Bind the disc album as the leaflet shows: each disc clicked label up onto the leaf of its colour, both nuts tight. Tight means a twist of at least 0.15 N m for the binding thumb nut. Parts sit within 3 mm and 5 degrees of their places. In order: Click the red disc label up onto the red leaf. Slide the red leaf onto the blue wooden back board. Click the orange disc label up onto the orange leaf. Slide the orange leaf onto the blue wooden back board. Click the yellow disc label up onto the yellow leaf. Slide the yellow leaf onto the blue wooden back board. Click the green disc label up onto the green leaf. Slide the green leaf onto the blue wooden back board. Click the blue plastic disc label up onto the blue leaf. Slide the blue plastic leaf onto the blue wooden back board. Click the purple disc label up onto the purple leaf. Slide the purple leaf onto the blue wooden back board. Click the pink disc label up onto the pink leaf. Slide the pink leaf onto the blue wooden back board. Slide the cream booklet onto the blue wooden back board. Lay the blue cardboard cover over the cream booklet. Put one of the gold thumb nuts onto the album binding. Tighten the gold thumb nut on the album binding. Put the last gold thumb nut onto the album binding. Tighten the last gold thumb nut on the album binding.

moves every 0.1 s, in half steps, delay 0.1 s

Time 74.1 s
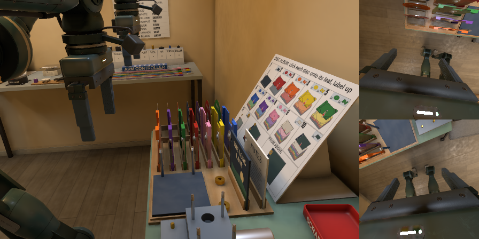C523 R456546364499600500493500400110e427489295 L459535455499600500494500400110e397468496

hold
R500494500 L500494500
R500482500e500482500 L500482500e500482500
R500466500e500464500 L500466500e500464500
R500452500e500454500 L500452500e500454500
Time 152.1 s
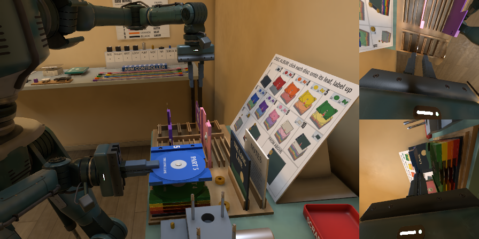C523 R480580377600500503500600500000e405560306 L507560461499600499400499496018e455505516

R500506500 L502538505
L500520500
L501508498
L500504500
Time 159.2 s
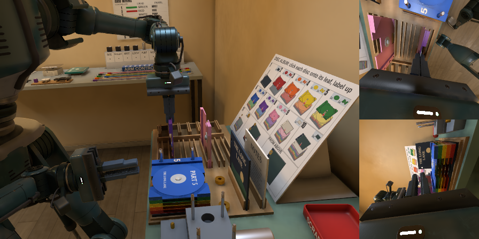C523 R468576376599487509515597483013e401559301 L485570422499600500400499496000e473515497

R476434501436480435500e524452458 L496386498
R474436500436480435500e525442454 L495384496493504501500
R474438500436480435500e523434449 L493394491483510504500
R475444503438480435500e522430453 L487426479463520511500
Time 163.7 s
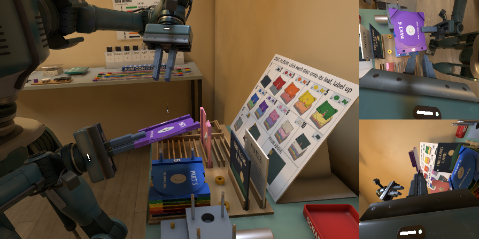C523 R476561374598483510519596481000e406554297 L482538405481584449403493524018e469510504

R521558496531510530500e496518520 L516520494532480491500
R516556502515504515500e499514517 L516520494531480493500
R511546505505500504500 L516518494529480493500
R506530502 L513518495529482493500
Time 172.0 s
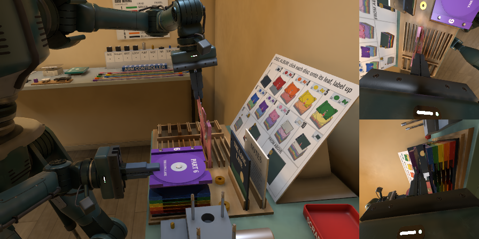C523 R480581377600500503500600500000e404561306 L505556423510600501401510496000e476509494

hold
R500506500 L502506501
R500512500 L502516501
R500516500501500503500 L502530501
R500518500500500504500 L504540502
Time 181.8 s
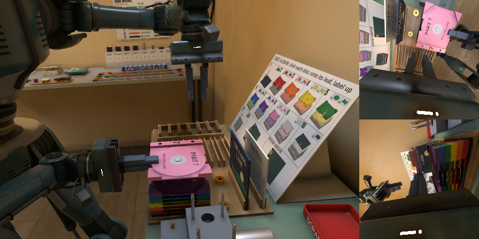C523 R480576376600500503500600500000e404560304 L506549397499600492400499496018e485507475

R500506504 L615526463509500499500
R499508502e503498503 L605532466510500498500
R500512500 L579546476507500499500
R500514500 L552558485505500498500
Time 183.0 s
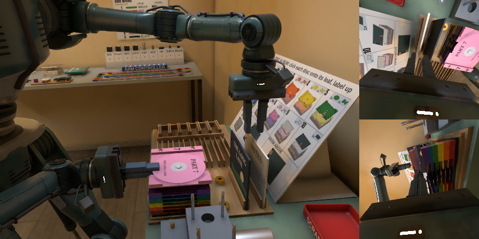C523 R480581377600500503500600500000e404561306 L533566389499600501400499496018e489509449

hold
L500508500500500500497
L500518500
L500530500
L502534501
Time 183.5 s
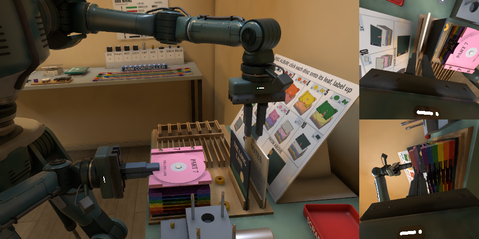C523 R480581377600500503500600500000e404561306 L533569389499600501400499496015e488510448

L500528500
L500520500
hold
hold
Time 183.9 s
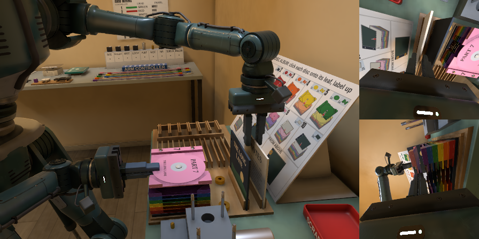C523 R480581377600500503500600500000e404561306 L533575389499600501400499496015e488513448

L500500500498500499485
hold
L500500500500500500500
hold
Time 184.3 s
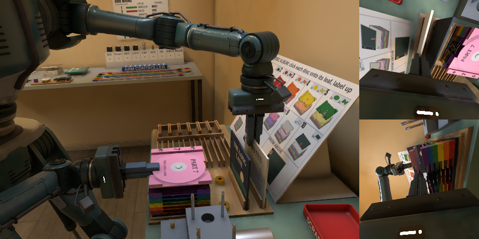C523 R480581377600500503500600500000e404561306 L534575389500600500400500496004e488514448

L500498500
R500504500 L500490500
R500506500499500502500 L500478500
R500510500 L500458500
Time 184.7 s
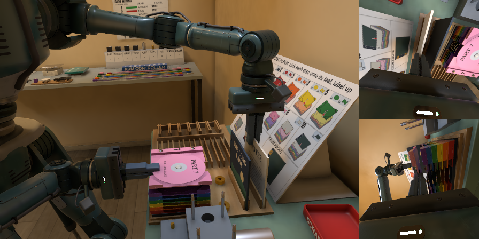C523 R480581377600500503500600500000e404561306 L534574389500600500400500496003e488513448

R500510500501500503500 L500442500
R500506500501500503500 L500434500
R500502500499500502514 L498432499
R500500500500500500507 L498430499
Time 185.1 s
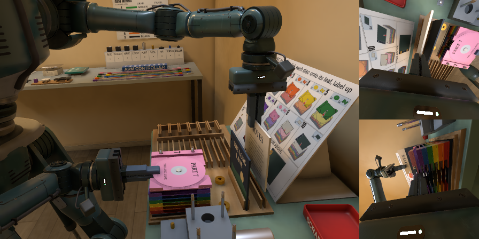C523 R480583377600502503498600500001e403562306 L534561389500600500400500496003e489508449

L500430500e503460499
R494500500 L500438500
R485498500 L499448502
R472500499 L500466500
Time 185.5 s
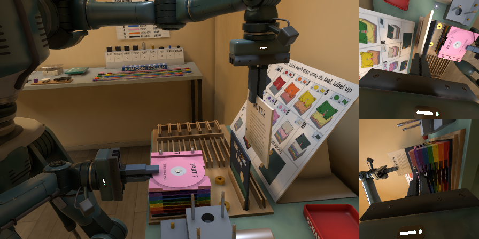C523 R480583377600502503498600500004e403561306 L534548389500600500400500496003e489501449

R466500499 L500482500
R470500499 L500494500
R478500500e495498496
R489500500
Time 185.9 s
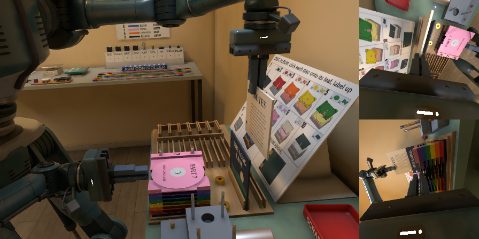C523 R473583376600502503498600500004e400562305 L533543389500600500400500496003e489499449

hold
hold
hold
R496490500 L493486501496502500500
R489478500498500499500 L482474506490506502500
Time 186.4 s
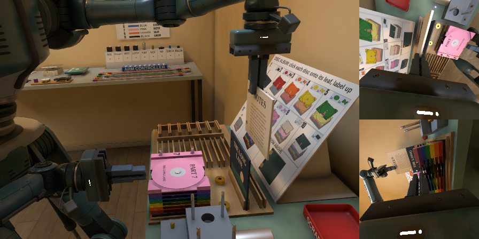C523 R472583376600502503498600500004e400562305 L534543389500600500400500496003e489499449

R484464498489496489500 L456470517478512506500
R481450499478492476516 L428476528463520511500
R479442498460488460500e511478472 L401486539448528515500e475546643
R479438498447484445500e518470466 L384494545438534518500e456558653
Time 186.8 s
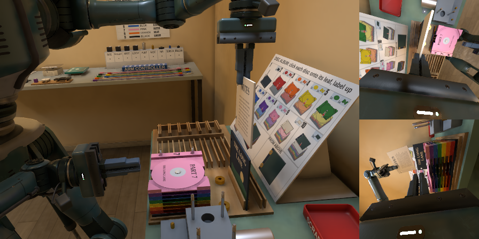C523 R469576376600494507506599491007e399560302 L524538392495599484400496505003e489501463

R479440498438482435500e521462461 L376498548436536519500e437560647
R476442501437480433500e521454459 L373498549436536519500
R473444502434480434500e523444455 L373496549436536519500
R473448502436480435500e524438453 L381496546441534517500
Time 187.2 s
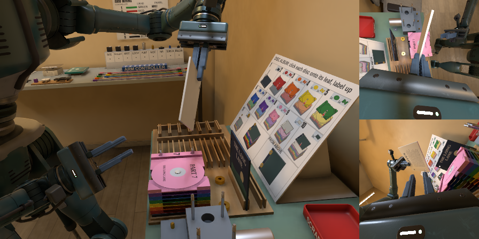C523 R464562376587460529550575456020e403552294 L499537401475580446406493533003e476513494

R475452503440480436500e523434455 L401498535453526515500
R477458503442482441500e519432460 L425502519465520511500
R484464508455486453500 L455506505480512507500
R494472510470490468500 L477506497490504502500
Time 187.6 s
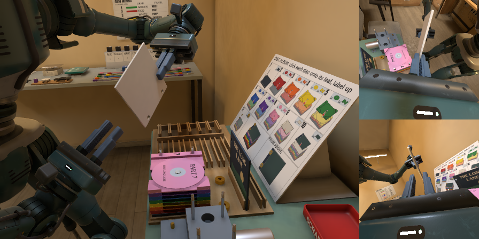C523 R460553377561447559578526443020e408538284 L479537408457556429414498551003e460517510

R500482511485494485500 L493504497
R502488510
hold
R501498503
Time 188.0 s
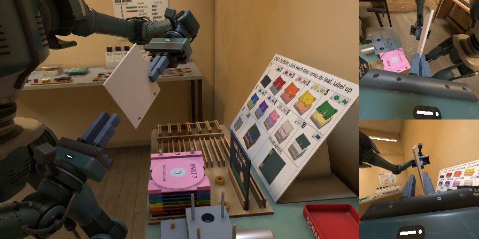C523 R458547379546449573584499446020e409533282 L474538408454550427416500554003e459517511

R502500501
hold
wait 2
R503496508501500498496
R509490515
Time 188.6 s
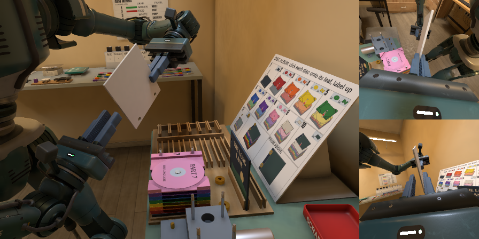C523 R459547380546449573584499446020e410533282 L474538408454550427415500553003e459517511

R516484524
R518480529
R516484524
R509488515500500500484
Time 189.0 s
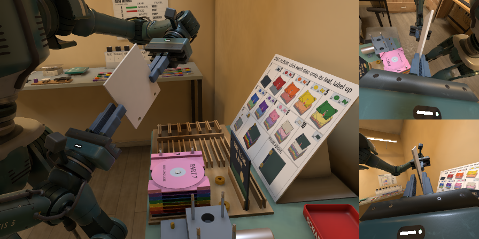C523 R461544383546449572584499446016e413534284 L474538408454550427415500553003e459517511

R504494506
hold
hold
L499500497500502500515
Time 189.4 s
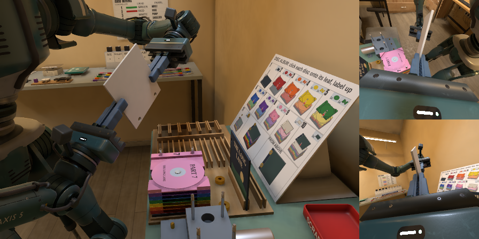C523 R463542386546449572584499446004e414534285 L475538408454550427415500553003e459517511

hold
hold
hold
R500500500 L501500503
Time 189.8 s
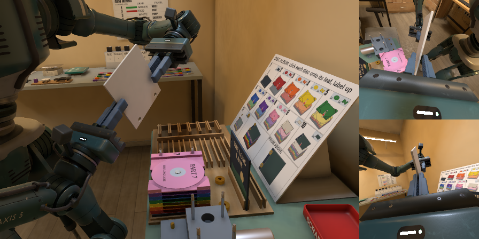C523 R463542386546449572584499446003e414534285 L474538408453550427416500554018e459517511

R500504496502500501500 L505494509
R498508490505500504500e500500500 L511488515502498501500
R502514484515504517500e494512504 L518488520507494499500
R510518480529510529500e485532511 L521492517512492496500
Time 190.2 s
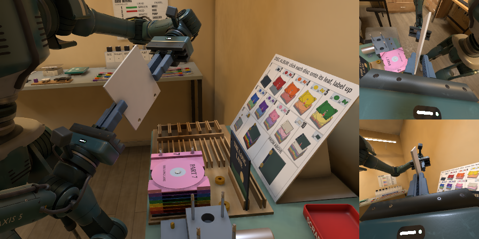C523 R463543385547448572584501446003e414534285 L476536410454550427416500554018e459517512

R518524477544514544500e478548521 L519500506519488495500
R527530477556516553500e476556527 L518508494526482494500
R530534475558518559500e474556531 L514514488529480493500
R529536477559518561500e474550531 L512516486530480491500
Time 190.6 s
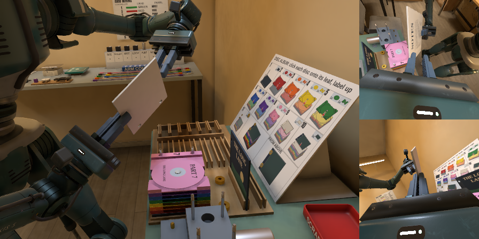C523 R466548381565447555575535444003e410543289 L479536412460560430412497547018e460514511

R529538477561518562500e475544529 L512516486532480491500
R527542477562518560500e478538528 L514514486532480491500
R525544480560518559500e482532527 L514514486532480491500
R524548484555516555500e486526524 L512516488532480491500
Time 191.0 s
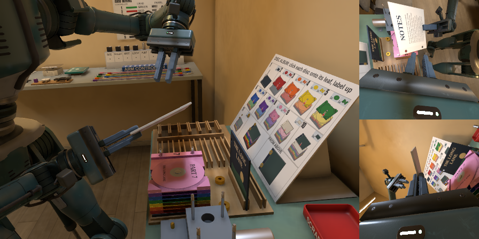C523 R473557375593469519535588468003e404553295 L483540408476579443405493530018e466513507

R522554489543512542500e491520522 L512516488529480493500
R519558495529508529500e498516521 L512514488529480493500
R516554502514504514500 L511512489532480491500
R511546505504502506500 L511512489532480491500
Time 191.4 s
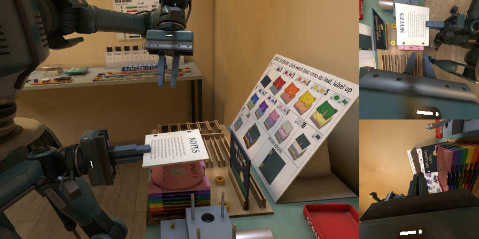C523 R477569373600498504502600498003e402558300 L485543406488591460401493514018e473512498

R505530504 L511512489529482493500
R502514501 L510510491526484494500
R500506500 L507506494519488495500
L504504495512492496500
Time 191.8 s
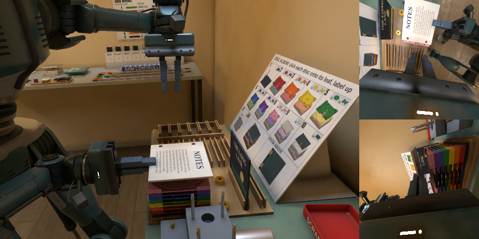C523 R479576374600500503500600500003e402560302 L487545404497598478400497501018e480510487

L503504499
L501502498503498499500
hold
hold
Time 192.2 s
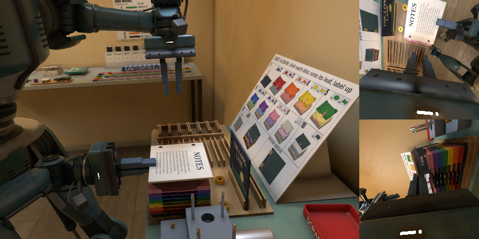C523 R479577374600500503500600499003e402560302 L488546403500599486400499496018e482509484

hold
R499498502 L518504492502500501500
R500500506 L542510483504500500500
R500502511 L573516470508500501500
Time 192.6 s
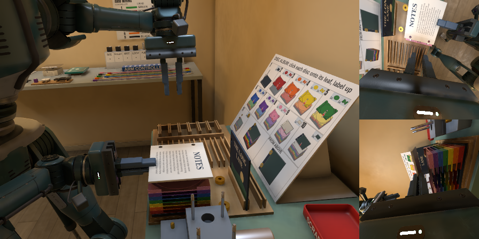C523 R479576374600500503500600499003e402560302 L490546402500599487400500495018e483509482

R499502513 L599522459511500500500
R499502513 L613526452512500498500
R499504508500498500500 L611532453512500498500
R498508504 L592546460511500500500
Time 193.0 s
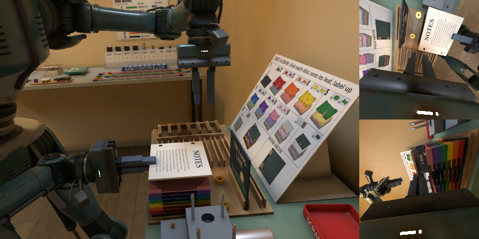C523 R479577376600500503500600499003e402561304 L506550396499600493400499495018e487509468

R500512500 L565558473507500499500e504508439
R500514500 L538560486e500510468
R500512500 L515550495e498518490
R500510500 L503532499e498514499
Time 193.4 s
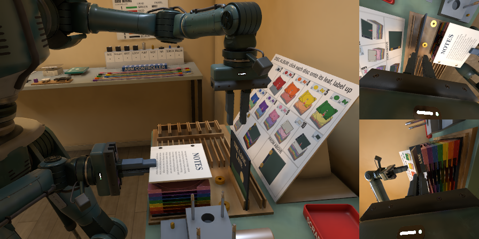C523 R479579376600500504500600499003e402561305 L523561389499600500400499495018e488511454

R500506500 L500514500e500506500
L500504500
R500502500 L500502500500500500500
hold
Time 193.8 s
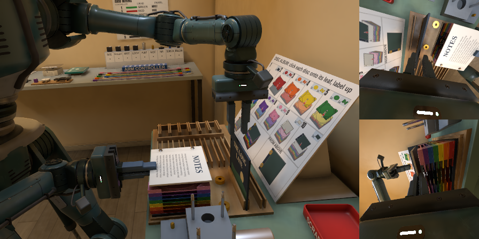C523 R478581376600500504500600499003e402561305 L524567388500600500400500496018e488513454

hold
hold
L500508500500500500497
L500518500
L500530500
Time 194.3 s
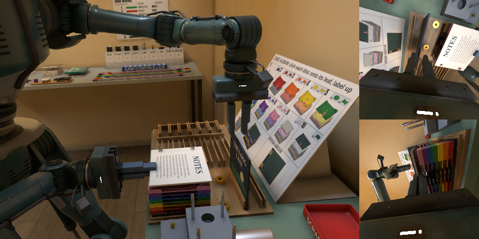C523 R479581376600500504500600499003e402561305 L524567388500600500400500495018e488513454

L500534500
L500528500
L500520500
hold
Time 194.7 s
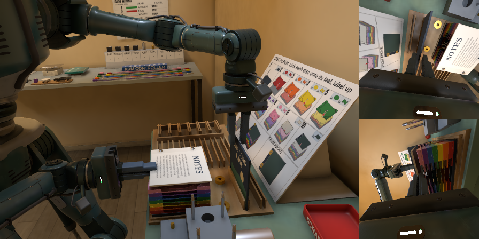C523 R479581376600500504500600499003e402561305 L524573388500600500400500495015e487516454

L500502500
L500500500500500500485
hold
hold
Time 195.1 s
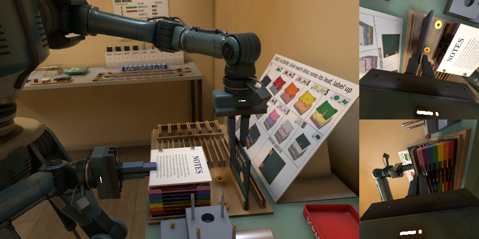C523 R479581376600500504500600499003e402561305 L524575388500600500400500496013e487517454

hold
L500498500
L500488500
R500498500500500504500 L500474500
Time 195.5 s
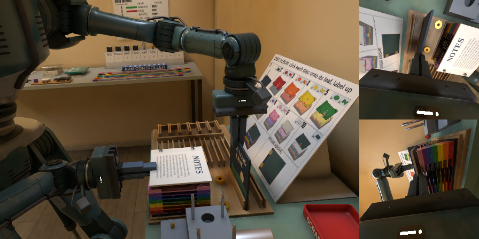C523 R479581376600500504500600499003e402561305 L524575388500600500400500496003e487517454

R500498500501500507500 L500454500
R500500500500500506500 L500440500
R500500500500500504500 L500430500
R500498500499500502514 L500428500
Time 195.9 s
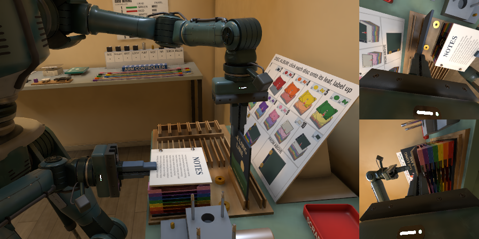C523 R479581376600504504496600500003e402561305 L524566388500600500400500496003e488513454

R500500500499500502506 L500428500
R500500500 L500430500
R496500500 L498440499e503466499
R487498499 L498452499
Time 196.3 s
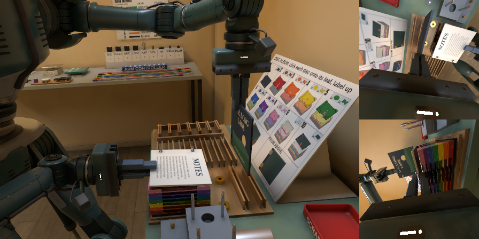C523 R479581376600506504494600499008e402561305 L524551388500600500400500495003e489506454

R474500500e493500495 L500470500
R466500499 L501486498
R470500499
R477500499
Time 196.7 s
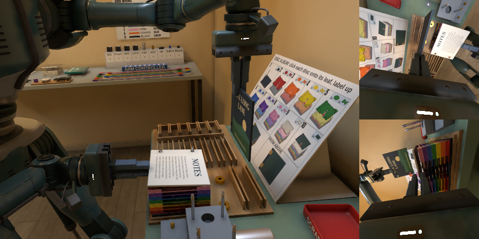C523 R475581376600506504494600499008e400561304 L524544388500600500400500495003e489502453

R487500501
hold
hold
R496490498 L494486504496504500500
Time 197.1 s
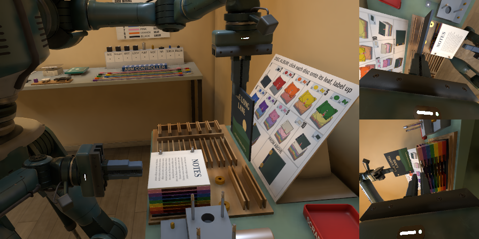C523 R471580376600506504494600499008e398561303 L524543388500600500400500495003e489502453

R490478498497500497500 L484474508488506502500
R484462498488496486500 L457472521473514508500
R479448498478492476512 L428478533456524512500
R480440496461488458500e510476470 L405486545441532517500
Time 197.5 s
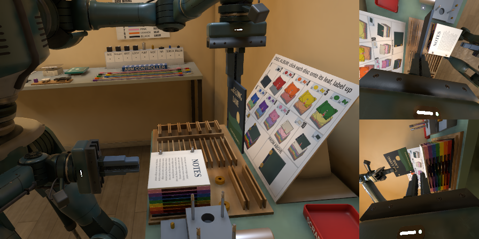C523 R469576376600502505498600496008e397561302 L520539390497600491400497501003e489503461

R480438496448484444500e518464462 L387494553431538519500e438560656
R478436495440480436500e518456456 L379496558426542521500
R476438496437480433500e517448453 L377494557426542521500
R475442498435480432500e520442452 L388496551433538520500
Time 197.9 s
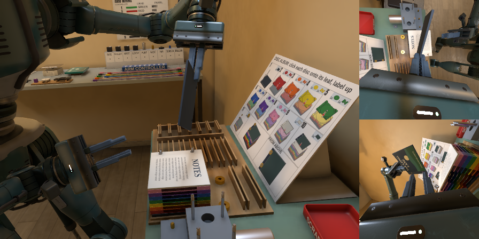C523 R464562375593470522536586464020e400554294 L497537400477583449405492530003e476515492

R475444498437478433500e520434452 L406498539444530516500
R475448498440478436500e517430453 L433502520463520511500
R476452501443480439500e515428459 L459504505480512507500
R482462506455484451500 L482506497
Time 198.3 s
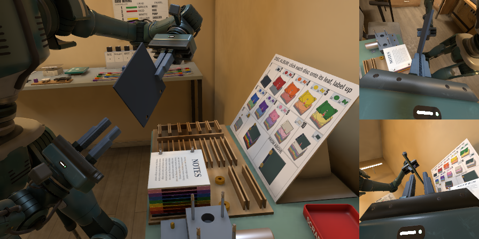C523 R459550375565448555575534443020e404540283 L477537409456553428414499552003e460520510

R494470510470490468500 L494504498497502501500
R500480511485494483500 L498502499
R503490508496498494500
R502496505
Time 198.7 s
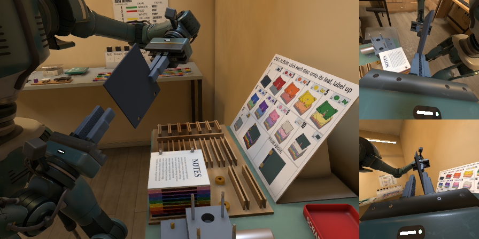C523 R457543376547449572584500446020e406531279 L474538408453550427416500554003e459520510

R503498503
R502498501500500500500
hold
hold
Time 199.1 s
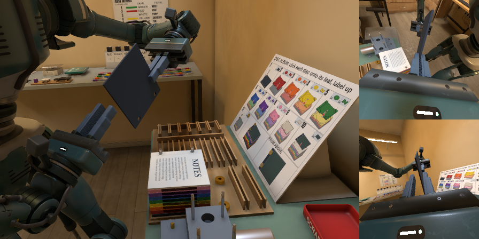C523 R457542377546449573584499446020e407531279 L474538408453550427416500554003e459520510

hold
R503496508500500500496
R509490515
R514484523
R516480528500502500500
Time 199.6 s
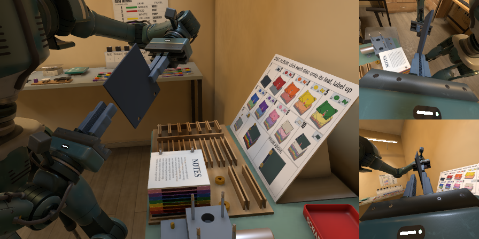C523 R458542378546449573584499446016e407531280 L474538408453550427416500554003e459520510

R513484525
R509490515500500500484
R506494507
hold
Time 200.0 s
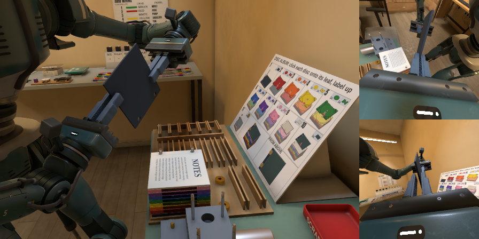C523 R461538384546449572584499446008e410532282 L474538408453550427416500554003e459520510

hold
L499500497500500500515
hold
R500500500 L500500500
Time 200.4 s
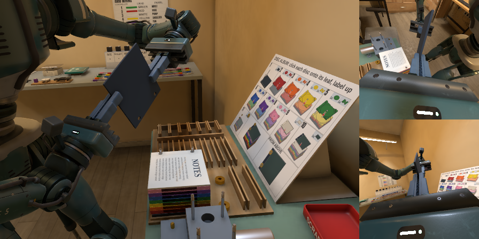C523 R461538384546449572584499446003e411532282 L474538408453550427416500554004e459520510

hold
L501500503
R498504495502500501500e502498501 L505496509
R498508490507502505500e498500499 L511490515
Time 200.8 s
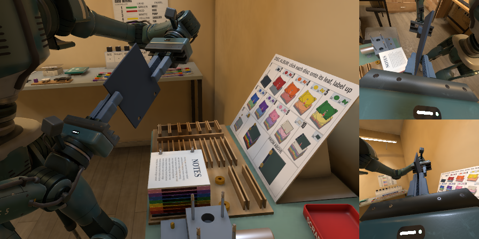C523 R461538384546449573584499446003e411532282 L474538408453550427416500554018e459520510

R504516484517506516500 L518488518505496498500
R511524479529508529500 L521490517512492496500
R520532473543512544500 L519498506522486494500
R529538471555516555500e480554527 L518508494527482492500
